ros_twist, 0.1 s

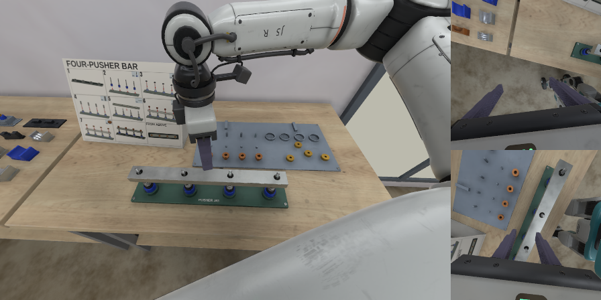R 397 -66 156, 0 0 -100, -99 15 0, 53. L 391 442 257, 0 0 -100, 0 -100 0, 128. Base. Head -20 50. Camera 142 -26 479, 61 -22 -76, -34 -94 0

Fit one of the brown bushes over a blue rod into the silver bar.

right_twist: {linear: {x: 0.180, y: -0.052, z: -0.128}, angular: {x: 0.04, y: -0.01, z: 1.65}}
right_gripper: {position: 0.053}
left_twist: {linear: {x: 0.000, y: 0.000, z: 0.000}, angular: {x: 0.00, y: 0.00, z: 0.00}}
left_gripper: {position: 0.128}
cmd_vel: {linear: {x: 0.000, y: 0.000}, angular: {z: 0.00}}
head: {pan: 0.00, tilt: 0.00}
